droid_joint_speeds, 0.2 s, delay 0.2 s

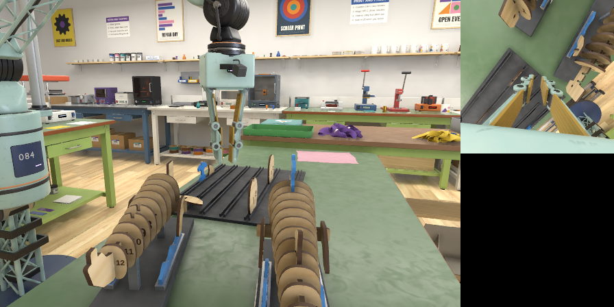R joints 8 53 75 0 52 49, 961 -129 192, -1 0 -100, -83 -55 1, 22. Torso joints 150. Camera 1202 -857 363, -29 93 -22, 95 30 0

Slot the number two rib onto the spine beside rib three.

[-0.14, 0.17, -0.26, 0.01, 0.08, 1.20, 0.88, 0.000]
